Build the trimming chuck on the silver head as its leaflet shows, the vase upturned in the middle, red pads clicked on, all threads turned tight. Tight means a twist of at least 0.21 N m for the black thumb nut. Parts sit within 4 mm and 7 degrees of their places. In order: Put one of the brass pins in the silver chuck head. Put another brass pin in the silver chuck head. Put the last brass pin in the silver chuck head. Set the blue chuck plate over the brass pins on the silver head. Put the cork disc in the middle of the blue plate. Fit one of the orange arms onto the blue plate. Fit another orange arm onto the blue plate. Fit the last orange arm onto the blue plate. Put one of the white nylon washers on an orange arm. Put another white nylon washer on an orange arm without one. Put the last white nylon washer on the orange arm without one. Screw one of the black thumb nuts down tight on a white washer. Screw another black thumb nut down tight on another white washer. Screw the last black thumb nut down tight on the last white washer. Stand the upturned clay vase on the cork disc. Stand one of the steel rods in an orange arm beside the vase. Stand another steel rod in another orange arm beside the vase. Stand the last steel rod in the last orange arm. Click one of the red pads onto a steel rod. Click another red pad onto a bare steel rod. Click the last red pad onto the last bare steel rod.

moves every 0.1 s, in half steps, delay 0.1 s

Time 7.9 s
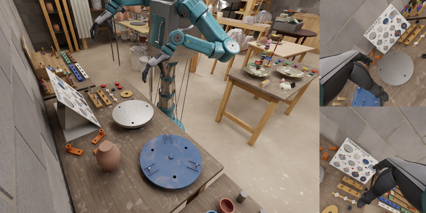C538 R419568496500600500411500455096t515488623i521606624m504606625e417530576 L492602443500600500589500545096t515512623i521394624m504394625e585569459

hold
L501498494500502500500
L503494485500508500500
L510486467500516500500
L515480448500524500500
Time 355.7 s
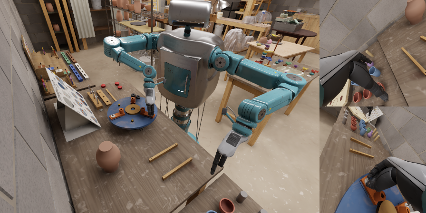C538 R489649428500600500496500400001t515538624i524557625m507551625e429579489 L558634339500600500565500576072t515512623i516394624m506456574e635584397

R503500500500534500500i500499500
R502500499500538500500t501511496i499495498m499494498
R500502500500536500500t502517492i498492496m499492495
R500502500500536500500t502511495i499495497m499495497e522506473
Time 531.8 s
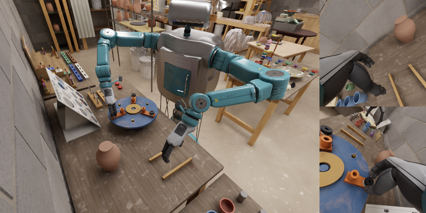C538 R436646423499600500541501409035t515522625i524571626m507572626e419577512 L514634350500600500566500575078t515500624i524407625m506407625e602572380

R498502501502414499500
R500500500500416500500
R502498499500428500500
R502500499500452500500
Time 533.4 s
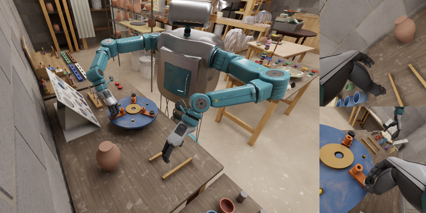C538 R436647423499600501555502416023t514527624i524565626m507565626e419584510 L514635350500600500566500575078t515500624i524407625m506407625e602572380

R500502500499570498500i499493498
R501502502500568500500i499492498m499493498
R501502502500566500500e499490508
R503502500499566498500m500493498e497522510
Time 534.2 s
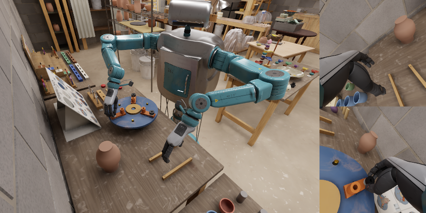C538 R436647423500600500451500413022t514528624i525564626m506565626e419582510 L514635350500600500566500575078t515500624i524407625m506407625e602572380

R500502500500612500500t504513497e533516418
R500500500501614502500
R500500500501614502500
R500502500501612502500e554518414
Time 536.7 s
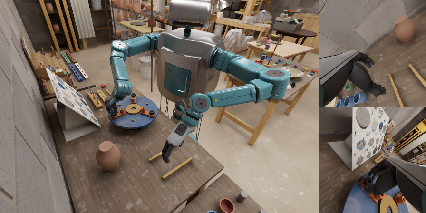C538 R436646423499600500416499554033t516522624i525570625m506570625e439577477 L514634350500600500566500575078t515500624i524407625m506407625e602572380

R501500502502392499500t499500500
R501500502502392499500
R500500500502390499500m500499500
R500500500499390498500e453482580
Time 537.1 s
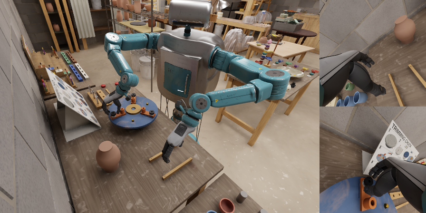C538 R436646423499600501403499477036t515521624i524572626m506572626e428571491 L514635350500600500566500575078t515500624i524407625m506407625e602572380

R500500500500392497500t500501500
R501500502502392499500
R500500500500394500500e475490568
R499500498499410498500
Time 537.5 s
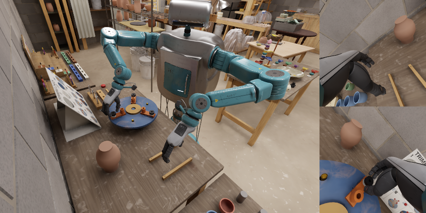C538 R436646423499600501449500414035t515522624i524572626m506571625e421569507 L514635350500600500566500575078t515500624i524407625m506407625e602572380

R497500500500428497500
R497500500500438497500
R497500500499442498500
R498498497500444500500
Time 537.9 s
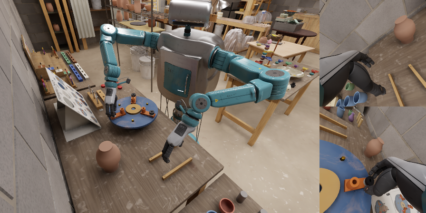C538 R436646423499600501500501400034t515522624i524572626m506571625e420566511 L514635350500600500566500575078t515500624i524407625m506407625e602572380

R499500498500444500500e490548510
R499500498500444500500e489576511
R498502501500436500500e494588502
R500500500500422500500e507588479
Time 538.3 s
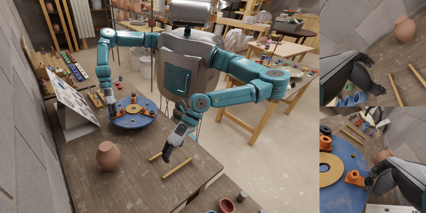C538 R436646423499600500539501408034t515522624i524572626m506571625e419579512 L514635350500600500566500575078t515500624i524407625m506407625e602572380

R501502502500412500500
R500500500500420500500
R502500499500436500500
R502500499500464500500
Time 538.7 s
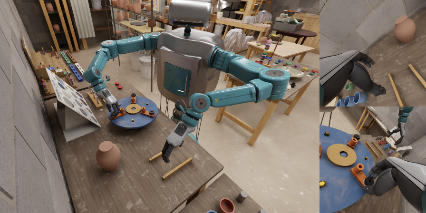C538 R436646423500600500583500444034t515522624i524572626m506571625e423589502 L514635350500600500566500575078t515500624i524407625m506407625e602572380

hold
hold
R500498500501500502500
hold
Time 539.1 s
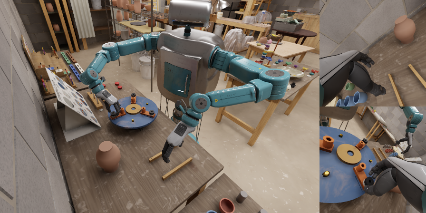C538 R436646423500600500588500453034t515522624i524572626m506571625e423589500 L514635350500600500566500575078t515500624i524407625m506407625e602572380

hold
R499508498500502500500t500503500i500495500m500496500
R500514497500506500500t500504500i500493500m500495500
R502510496500518500500t500504500i500493500m500495500
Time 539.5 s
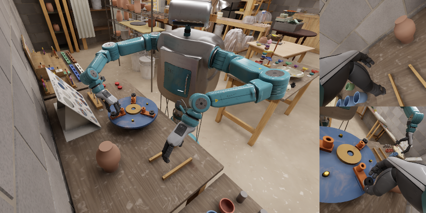C538 R436647423500600500588501452031t515524624i524569626m506569625e424590500 L514635350500600500566500575078t515500624i524407625m506407625e602572380

R502502499500532500500t500499500i500493500m500495500
R500500500498556501500i500493500m500495500
R500502500498578501500i500498499m500495500e476472560
R498500501498582501500m500494500
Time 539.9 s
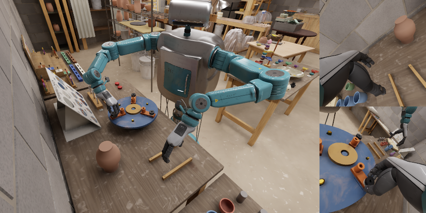C538 R436648422499600501569501427025t515523624i525562626m506564626e420587509 L514635350500600500566500575078t515500624i524407625m506407625e602572380

R498500501499576498500t501506499i499495499m500498499e488452533
R498500501499570498500t501511498i499492498m500496497
R500502503500568500500t501515497i498490498m500494496e496478514
R500502503500568500500
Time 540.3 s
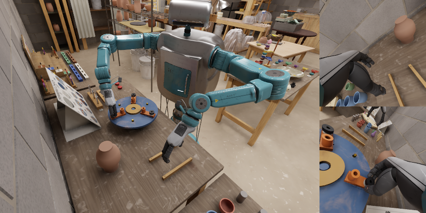C538 R436648422499600500521501402023t514524624i525561626m506563625e418580514 L514635350500600500566500575078t515500624i524407625m506407625e602572380

R498500501500570500500t503512497
R498500501500580500500m500492497
R498500501500594500500
R498500501500604503500
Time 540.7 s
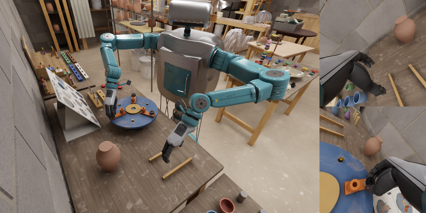C538 R436648422501600500467500405022t514525624i524561626m507564625e419582511 L514635350500600500566500575078t515500624i524407625m506407625e602572380

R501500502500610503500
R501500502501612502500e537516415
R501500502501612502500
R504500502501612502500e552518414
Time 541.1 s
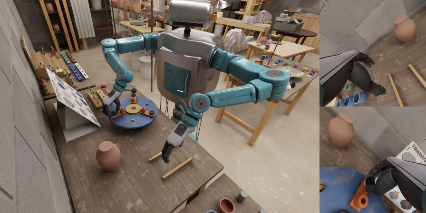C538 R436648422500600499410500457022t514525624i524561626m507564625e426586495 L514635350500600500566500575078t515500624i524407625m506407625e602572380

R504500502503612500500e559514413
R506500501503612500500e563494418
R506500501503612500500e566484422
R506500501502612499500e566486432
